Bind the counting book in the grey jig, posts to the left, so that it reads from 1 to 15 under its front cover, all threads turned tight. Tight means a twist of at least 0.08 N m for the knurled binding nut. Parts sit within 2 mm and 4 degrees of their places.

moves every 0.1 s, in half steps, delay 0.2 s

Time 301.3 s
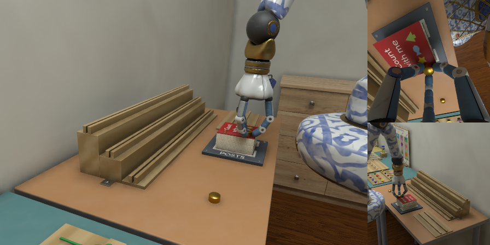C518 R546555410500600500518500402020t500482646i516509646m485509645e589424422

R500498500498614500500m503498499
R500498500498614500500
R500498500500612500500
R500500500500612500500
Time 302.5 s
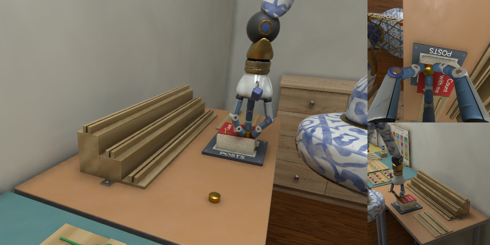C518 R546555410500600500432500574019t500482646i515509646m485509646e585421404

R500498500498614500500
R502500500498612500500
R502500500500612500500
R502498500500614500500
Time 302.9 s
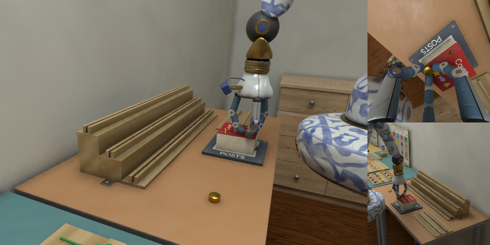C518 R546555410500600500512500599019t500482646i515509646m485509646e584421400

R500498500500614500500e497500486
R500500500500614500500
R500500502500614500500i497500499m504496498
R500498500498606500500i498500499m503497498
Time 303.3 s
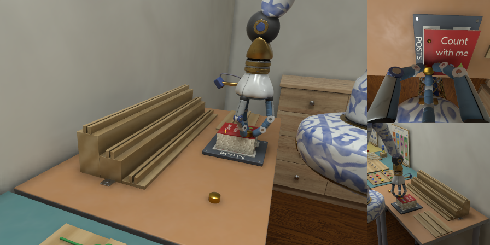C518 R546555410500600500583500556019t500482646i515509646m485509645e583421396

R500500500498566500500t500501500i499500500m501499500
R502500502t500499500i501500500m499500500
Rt500499500m499501500
R500500500500500498500t500498500i502501500m498501500
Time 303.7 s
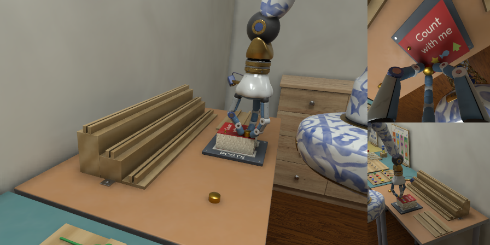C518 R546555411500600500600500498020t500481646i515509646m484509646e582421393

R500500500t500498500i503502500m498501500
Rt500497500m498501500
Ri503502500m498501500
Ri503501500m498501500
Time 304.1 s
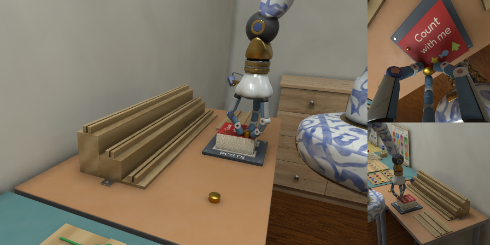C518 R546555411501600500600499498025t500478646i517510646m482510646e582421393

Rt500499500
Rm498501501
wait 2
R500500500502452502500
R500500500502404502500
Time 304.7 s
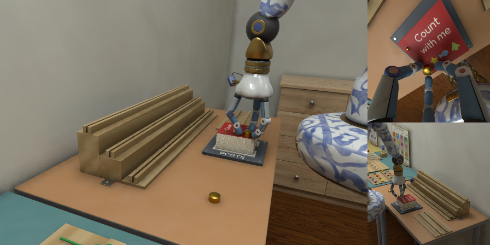C518 R547555411501600500600499498031t500476646i520512646m479512647e582421393

R500498500500388500500
R498498500500386500500
R500500500500386500500
R500500500502386500500
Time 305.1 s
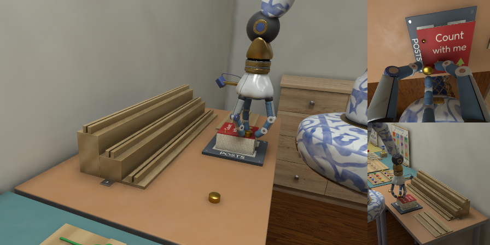C518 R546555411500600500580500561031t500476646i521512646m479512647e583421396

R500500500502386502500
R500500498500386500500
R500498500500386500500
R498498500500388500500
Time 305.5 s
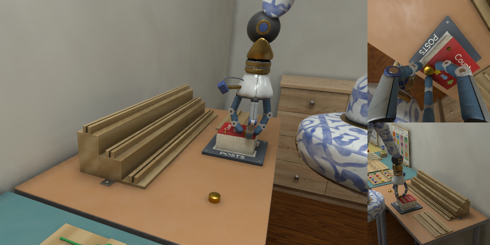C518 R546555410500600501506499600031t500476646i521511646m479512647e584421399

R500500500500388500500
R500500500502386500500e505502526
R500500500502386500500
R500500500500386500500
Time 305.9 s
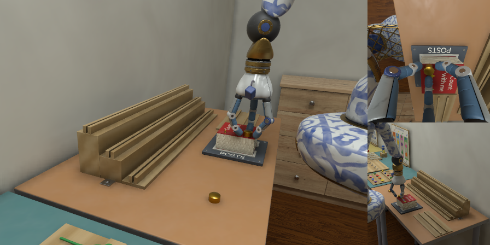C518 R546555410500600500421500562031t500476646i521511646m479512647e585421405

R498500500500386498500
R500500500502386500500
R500500498502388500500
R500500498502388500500
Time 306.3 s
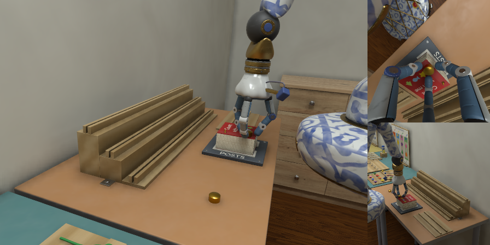C518 R546555410500600500400500491031t500476646i521511646m479512647e586421409

R500500500500386498500
R500500500500386498500
R500500500502386500500
R500500500502388500500e507508534
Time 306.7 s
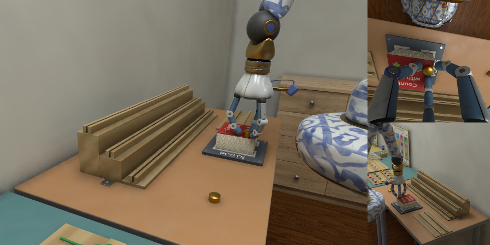C518 R546555410500600500442500419031t500476646i521511646m479512647e587422414

R500500500502388500500
R500500502500386500500
R500500498500386498500
R498500500502394500500t500503500i498499500m503499500
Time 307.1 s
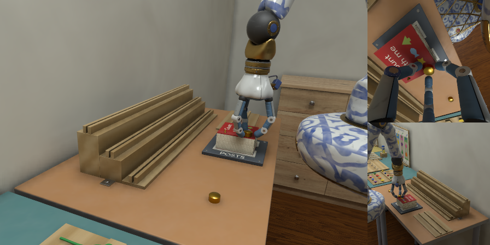C518 R546555410500600500523500403031t500476646i521511646m479512647e588424421

R500500500502434500500t500505500i496498500m505498500
R502500500500478500500
Rt500504500i496498500m504498500
Rm503498499
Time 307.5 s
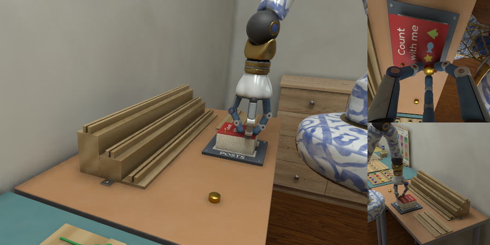C518 R546555409500600500576500434024t500480646i518510646m483510647e590426428

R500498500500500500500t500504498i495497498m506496497
Rt500503499i497498498m504498498
Ri496498498m504498498
R500500500500508500500t500503499
R500500500500546500500
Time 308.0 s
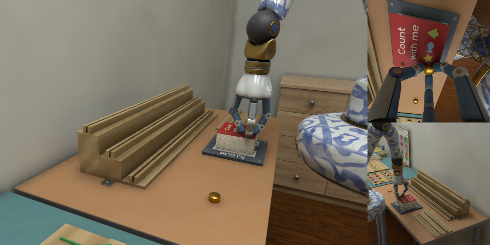C518 R546555409500600500576500434020t500482646i516509646m485509646e590426428

R500498500500586500500
R500498500498604500500
R500500500498608502500t500504498i495498498m503497498
R502498500500608500500m504496498
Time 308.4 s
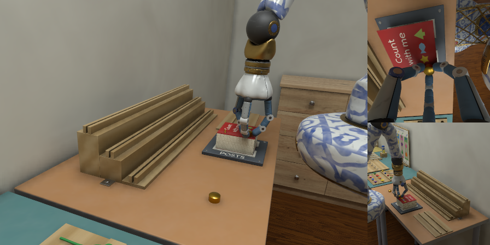C518 R546555410500600500541500409019t500482646i516509646m486509646e589425424

R502498500500608500500i494497498
R500498500498608500500
R500498500498608500500
R500498500498608500500
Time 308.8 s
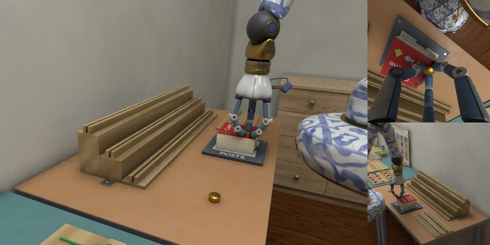C518 R546555410500600500462500408019t500482646i516509646m485509646e588423417

R500498500500608500500
R500500500500608500500
R500498500498608502500
R500498500498608502500
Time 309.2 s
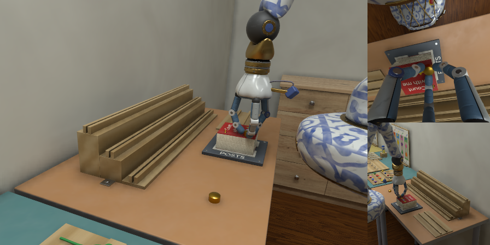C518 R546555410500600500403500474019t500482646i516508646m485509646e586421410

R500498500500606500500
R500498500500606500500
R500498500498608500500
R500498500498608500500
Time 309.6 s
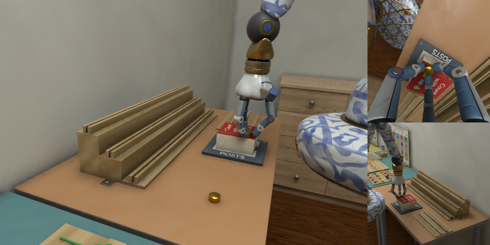C518 R546555410500600500410500544019t500482646i515508646m485509646e585421406

R500498500498608500500
R502498500500608500500
R502498502500608500500
R500498500500608500500
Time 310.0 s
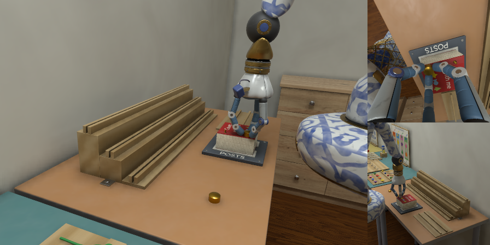C518 R546555410500600500480500598019t500482646i516508646m485509646e584421401

R500498500498608500500
R500500500498608500500
R502500500500600500500
R500498502500562500500
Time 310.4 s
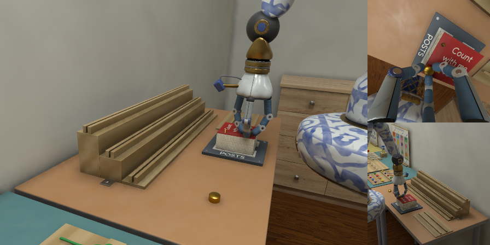C518 R546555410500600500558500582019t500482646i516508646m485509646e583421397

hold
hold
hold
R502500500t500507498i493498497m506495497
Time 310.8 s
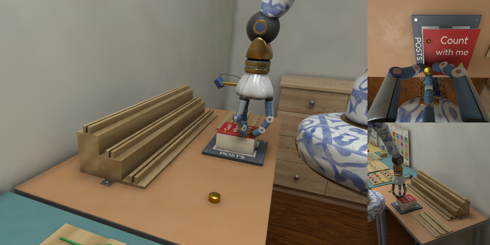C518 R546555411500600500578500563019t500482646i516508646m485509646e583421396

Rt500512495i486494493m513491493
R500500500t500517491i479490487m520487487
R500500500500504500500t500517491i480489487
R500500500500526500500m519487488
R500500500500550500500
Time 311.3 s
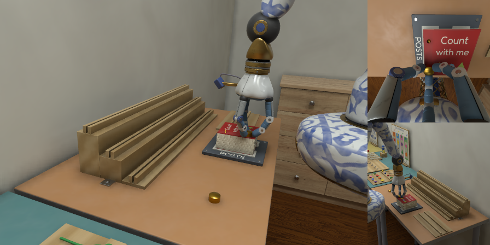C518 R546555411500600500578500563017t500484646i514508646m486508646e583421396

R500500500500560500500
R500498500500562500500
R500498500500562498500e500500494
R502500500500556498500
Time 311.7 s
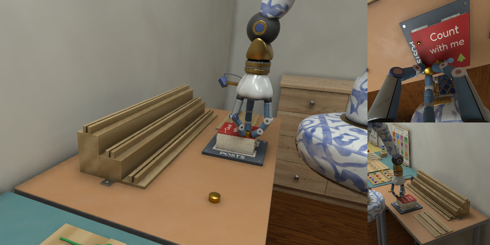C518 R546555411500600500597500525017t500484646i514508645m486509646e582421393

R502500500500536500500
hold
hold
Rt500512494i485492491m515490491
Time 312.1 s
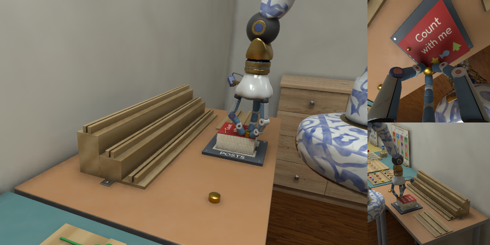C518 R546555411500600500600500498017t500484646i514508645m486508646e582421393

Rt500504498i495497497m505496497
Rt500499500i501500500m499500500
Rt500499500i501501500m499501500
Rt500499500i501501500m499501500
Rt500498500i501501500m498501500
Rt500496500i503502500m497502500
hold
Rm497501500
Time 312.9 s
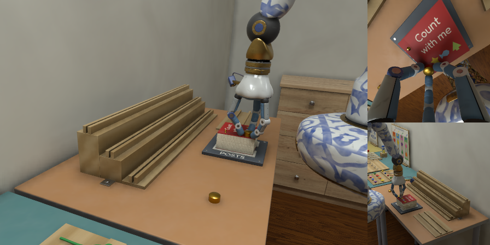C518 R547555411500600500600500498023t500480646i517509646m483510646e582421393

Rt500499500i502501500m498501500
Rt500499500
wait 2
R500498500500456500500i501501501m499500500
R500498500500412500500
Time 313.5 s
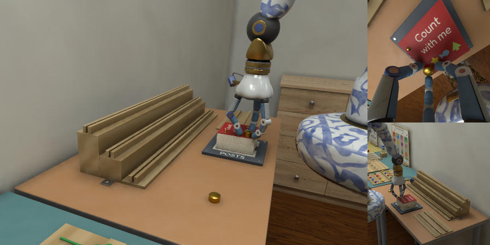C518 R547555411500600500600500498030t500477646i520511646m480512646e582421393

R498498500500398500500
R498500500500396500500
R500500500500396500500
R500498500500396502500
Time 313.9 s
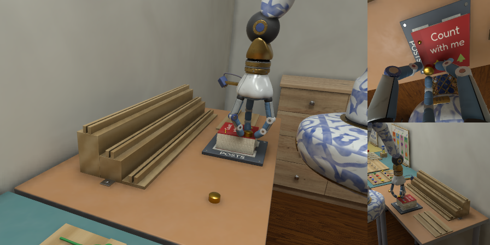C518 R546555411500600500588500547032t500476646i521512647m479512646e583421395

R500498498500396502500
R500500500502396500500
R500500500502396500500
R500498500500396500500
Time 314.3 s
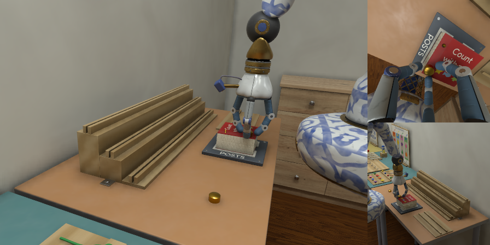C518 R546555410500600500519500598032t500476646i521512647m479512646e584421400

R500498500500396500500
R498500500500396500500
R500500500500398500500
R500500500502398500500
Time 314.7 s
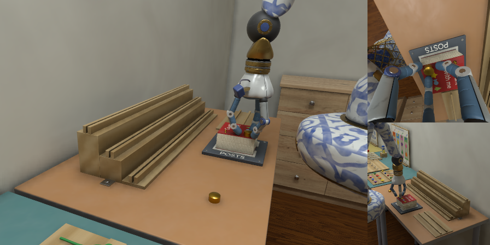C518 R546555410500600500452500588032t500476646i521512647m479512646e585421403

R500500500502396500500e505502524
R500500500500404500500t500502500i497498500m502499500
R500498500500440500500t500504500i495497500m504498500
Rt500504500m504498500
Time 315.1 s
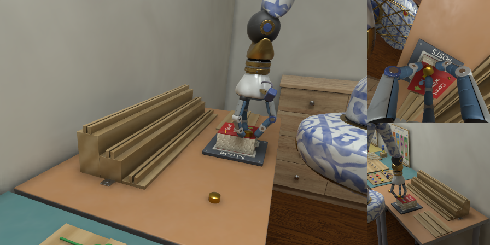C518 R546555410500600500402500520032t500476646i521512647m479512646e586421408

Rt500504500i496498500m504498500
Rt500502499i496498498m503499499
Rt500504498i494496497m505497497
R500500500500500500500t500503499i496498498m504498498
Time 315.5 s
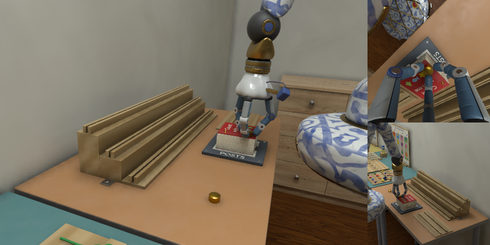C518 R546555410500600500400500502023t500480646i516510647m483510646e586421409

Rm503498499
R500500500500508500500i498499499
R500500500500546500500
R500500500498586500500
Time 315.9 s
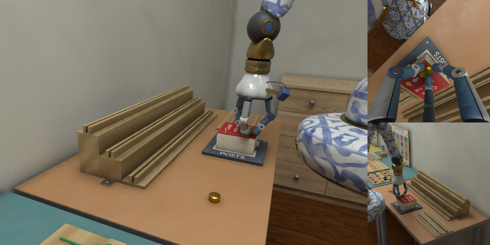C518 R546555410500600500400500503019t500481646i514508646m484509646e586421409

R500500500498604500500
R500500502498606500500t500503499i496498499m504496498
R500498500500608500500
R502498500500608500500
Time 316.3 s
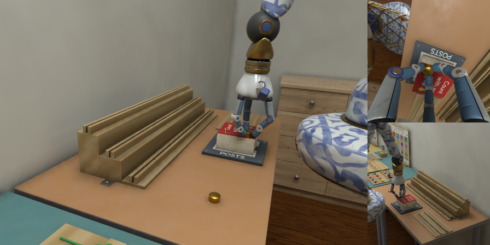C518 R546555410500600500427500569019t500482646i514508646m484510646e585421405

R502500500498608500500i496498498
R502500500498608500500
R500500500500608500500i495498498m503495498
R500500500500608500500
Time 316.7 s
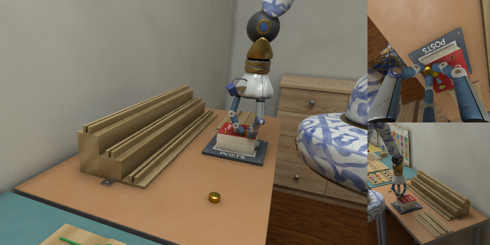C518 R546555410500600500490500600019t500482646i514508646m485510646e585421402

R502500500500608500500
R502500500498600500500
R500498498498562500500
R500498500500522500500
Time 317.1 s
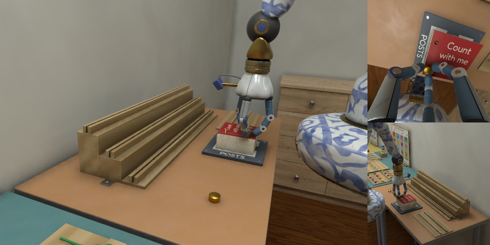C518 R546555411500600500565500576019t500482646i514508646m484509646e584421397

R500500500
hold
Rt500506497i494498497m505495497
Rt500511495i488494493m512492493
R500502500t500516492i481490488m519488488
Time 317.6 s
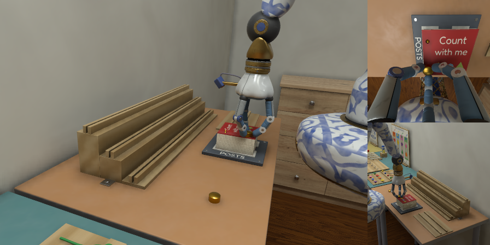C518 R546555411500600500578500562019t500481646i514508646m484509646e583421396

Rt500516492
R500500500500504500500i482490489
R500500500500526500500
R500500500500550500500
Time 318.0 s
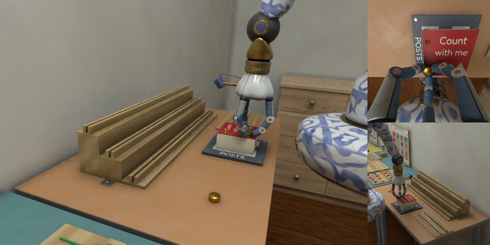C518 R546555411500600500578500562017t500483646i512508645m485508645e583421396

R500500500500560498500
R500500500500562498500
R500500500500562500500
R500500500500556500500
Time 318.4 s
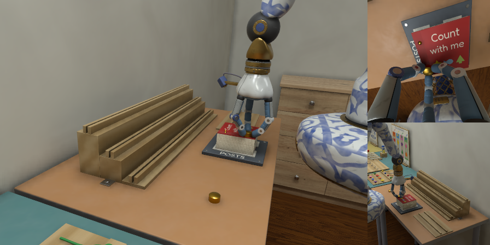C518 R546555411500600500593500536016t500483646i512508645m485509645e582421394

R500500500500534500500
R500500500500512500500
hold
Rm517486489
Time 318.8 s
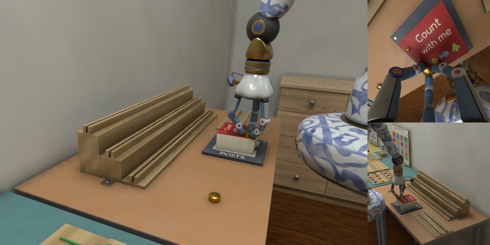C518 R546555411500600500600500498016t500483646i513507645m485509645e582421392

hold
hold
hold
hold
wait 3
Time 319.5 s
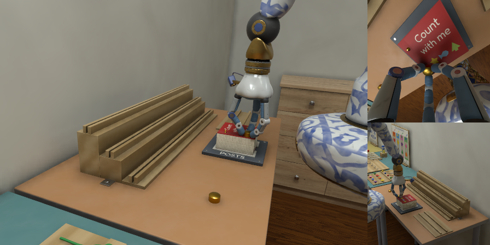C518 R546555411500600500600500498019t500482646i514508646m484509646e582421392

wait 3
Rt500513493i484493491m515488491
Rt500506498i493497497m506495497
Rt500499500i501500500m499500500
Rt500499500i501500500m499500500
Rt500498500i501501500m499501500
Rt500498500i501501500m499501500
Rt500497500i502501500m498501500
Rt500498500
Ri503502500
Rt500499500i504502500m498501500
Rt500498500
Ri503502501
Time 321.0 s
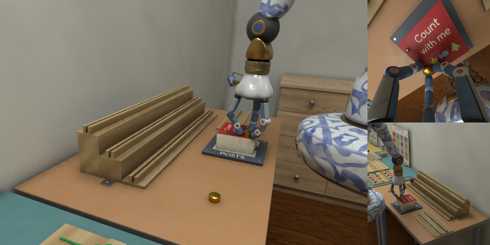C518 R546555411500600500600500498025t500478646i517509646m482511646e582421392

Rm499500501
hold
hold
R500498500500454500500
R500498498500408500500
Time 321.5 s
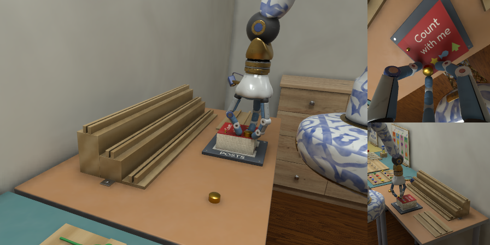C518 R546555411500600500600500498031t500476646i521512646m480512647e582421392

R500498500500390500500
R500498500500396500500t500502500i498499500m503498499
R500498500500436502500t500504500i496498500m505497499
R500498500500478502500m505497500
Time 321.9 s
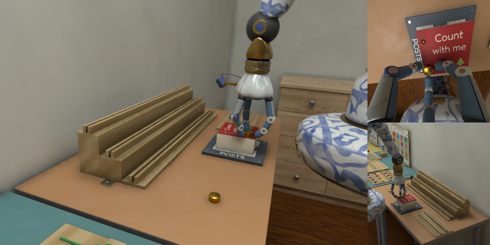C518 R546555411501600500576500566030t500477646i520512646m480511647e583421396

R500500500500496500500t500504500i496498500
R500500500t500501500i498499500m501500500
Rt500504498i494497497m505497497
Rt500502499i497498498m504498498
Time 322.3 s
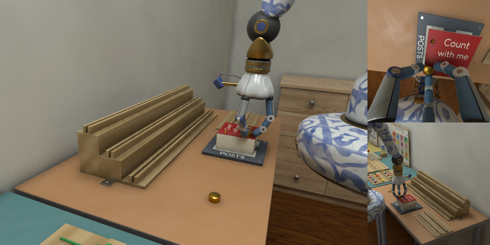C518 R546555410500600500568500573022t500480646i516510647m484509647e583421396

Rt500503499
R500498500500502500500m503498499
R500498500500516500500
R500500500500528500500
R500500500500520500500
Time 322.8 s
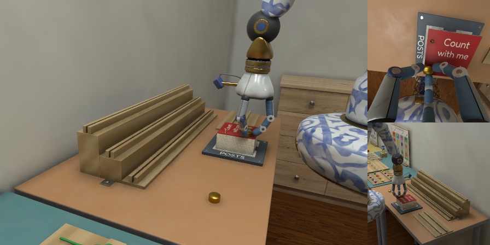C518 R546555410500600500570500572020t500481646i515509646m485509646e584421396

R500500500500508500500
hold
Ri496500499m502496498
Rt500504498i494499498m504495497
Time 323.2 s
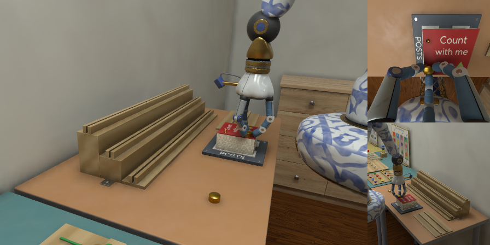C518 R546555410500600500578500563019t500482646i515508646m486509646e583421396

Rt500509496i489496495m510492494
R500502500t500514494i483492491m516489491
hold
R500502500500504500500t500513494i484491491m516488490
R500502500500522500500t500514493i483491490m516488489
R500500500500540500500t500515492i481490489m517487488
R500500502500548500500e498500500
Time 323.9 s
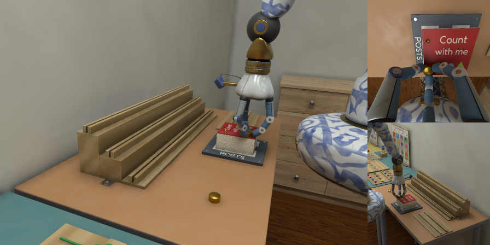C518 R546555410500600500580500560017t500483646i514508645m487509645e583421396

R500500502500548500500
R500500500500532500500
hold
Ri479493488m515485489
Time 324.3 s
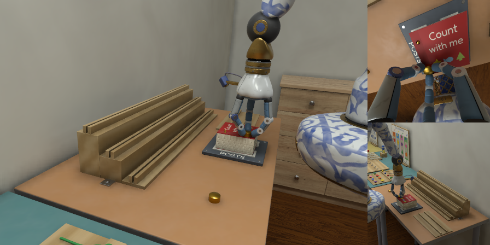C518 R546555410500600500596500530017t500482645i515507645m488510645e583421395

hold
Rt500512495i484494492m512489493
Rt500504498i494498498m504496498
Rt500499500i501500500m499500500
Rt500499500i501501500m499500500
Rt500499500i501501500m498501500
Rt500498500i501501500
Rt500494500i505504500m494503500
Rt500492500i506505500m492503500
